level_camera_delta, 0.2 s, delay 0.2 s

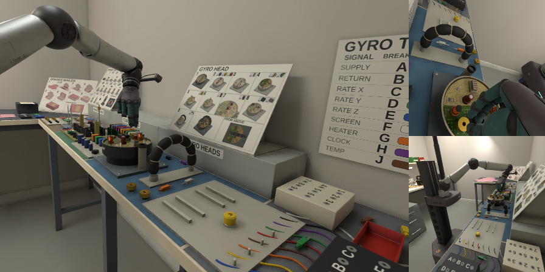R -250 150 830, 1 100 -1, 20 -1 -98, 5, tips 15 37 125, 23 56 125, 6 56 125, -10 41 66, -22 39 59. Base. Camera 1081, 1 21 98, 100 -7 0

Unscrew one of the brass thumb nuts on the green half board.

R500501500500502501501t500500499i500500500m500500500r500500499l500500499 B500500500
